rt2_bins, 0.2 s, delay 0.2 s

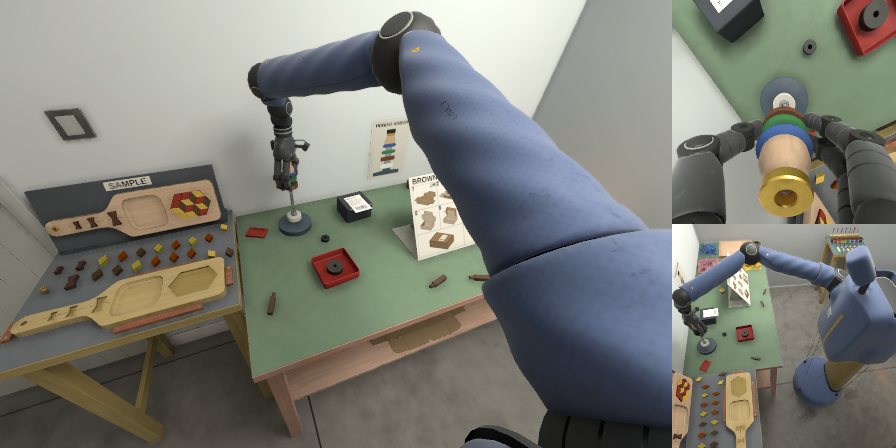R 1000 -115 213, 0 0 -100, -86 51 0, 48, tips 0 -37 176, 15 33 178, -15 34 178. Base. Head -17 39. Camera 141 -29 700, 74 -23 -63, -30 -95 0

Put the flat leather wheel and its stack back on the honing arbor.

0 128 128 124 128 128 128 200 128 128 128 128 128 128 128 128 128 128 128 128 128 128
